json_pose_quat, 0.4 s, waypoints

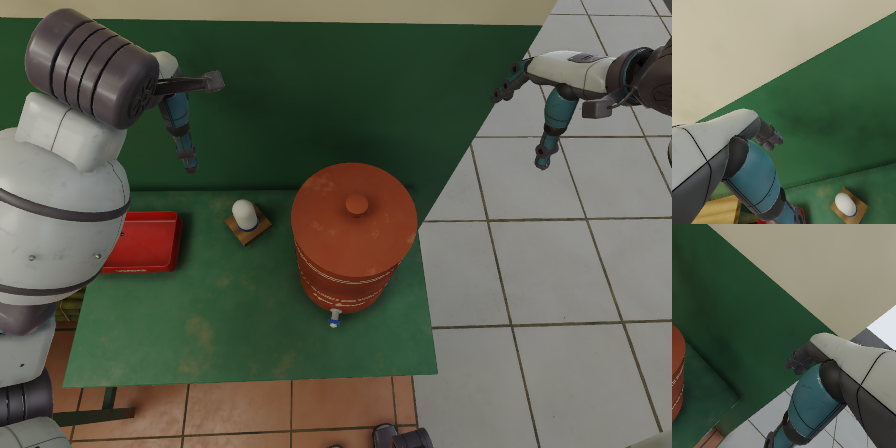R 579 -338 443, 0 0 -100, 100 0 0, 119, tips 21 -14 152, 30 130 154, 6 130 155. L 728 199 434, 0 0 -100, -100 0 0, 119, tips 22 14 152, 30 -130 154, 6 -130 154. Camera 286 99 925, 39 -16 -91, -29 -95 4
{"right": {"position": [0.579, -0.338, 0.443], "rotation": [0.000, -0.707, -0.707, 0.001], "gripper": 0.119, "thumb": [0.021, -0.014, 0.152], "index": [0.030, 0.130, 0.154], "middle": [0.006, 0.130, 0.155]}, "left": {"position": [0.728, 0.199, 0.434], "rotation": [0.001, 0.708, -0.707, 0.001], "gripper": 0.119, "thumb": [0.022, 0.014, 0.152], "index": [0.030, -0.130, 0.154], "middle": [0.006, -0.130, 0.154]}}

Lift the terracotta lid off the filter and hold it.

{"right": {"position": [0.572, -0.276, 0.446], "rotation": [-0.005, -0.674, -0.738, -0.005], "gripper": 0.098, "thumb": [0.021, 0.000, 0.153], "index": [0.030, 0.115, 0.155], "middle": [0.006, 0.116, 0.154]}, "left": {"position": [0.728, 0.199, 0.435]}}
